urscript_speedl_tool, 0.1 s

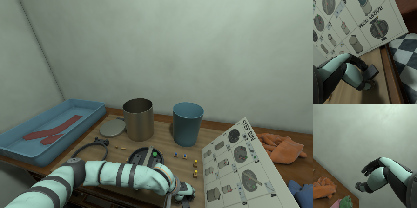R 641 112 176, 13 87 48, 23 -50 84, 30, tips 13 18 104, 18 61 105, 3 61 105. L 96 592 241, -1 100 -1, -97 -1 -26, 39, tips 13 -13 104, 17 -65 105, 3 -66 105. Base. Camera 1419, -1 49 87, 100 3 0

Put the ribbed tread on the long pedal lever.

speedl(in_tool([0.000, 0.000, 0.000, 0.00, 0.00, 0.00]), a=5) # right
rq_move(159) # right
set_thumb([0.000, 0.000, 0.000]) # right
set_index([0.000, 0.000, 0.000]) # right
set_middle([0.000, 0.000, 0.000]) # right
speedl(in_tool([0.000, 0.000, 0.000, 0.00, 0.00, 0.00]), a=5) # left
rq_move(138) # left
set_thumb([0.000, -0.028, -0.001]) # left
set_index([0.000, 0.022, 0.000]) # left
set_middle([0.000, 0.027, 0.005]) # left
set_base([0.000, 0.000, 0.00])
